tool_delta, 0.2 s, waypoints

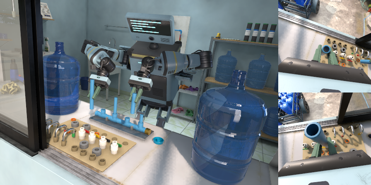R -220 349 998, -28 75 -60, -91 0 42, 20. L 4 313 900, -28 75 -60, -92 -2 40, 20. Base. Camera 608, 3 29 96, 100 -10 0

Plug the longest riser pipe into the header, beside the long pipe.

R498503491500501500480 L498503490500501500480 B463490487
